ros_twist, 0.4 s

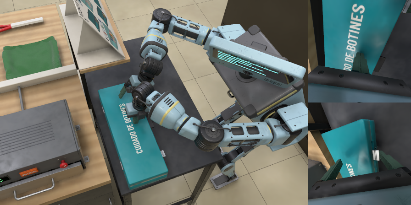R 575 -212 85, 49 -1 -87, -87 2 -49, 110. L 607 -73 92, 16 0 -99, -99 2 -16, 0. Base. Camera 843 583 1278, -25 -50 -83, -92 38 5

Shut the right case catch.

right_twist: {linear: {x: -0.036, y: 0.000, z: 0.009}, angular: {x: 0.00, y: 0.00, z: 0.00}}
right_gripper: {position: 0.110}
left_twist: {linear: {x: 0.000, y: -0.001, z: 0.021}, angular: {x: 0.00, y: 0.00, z: 0.00}}
left_gripper: {position: 0.005}
cmd_vel: {linear: {x: 0.000, y: 0.000}, angular: {z: 0.000}}
